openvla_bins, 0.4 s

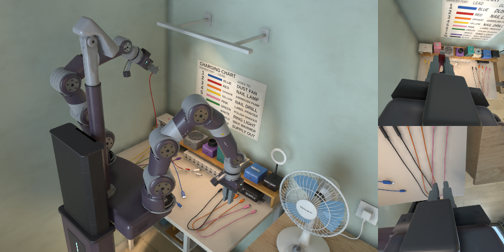R 163 304 1491, -4 85 52, 72 39 -58, 14. L -160 -256 1620, 48 31 82, 67 47 -57, 15. Base. Camera 1154, 4 -86 -51

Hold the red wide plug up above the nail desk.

128 128 128 128 128 128 38 109 107 124 142 122 123 0 128 128 128
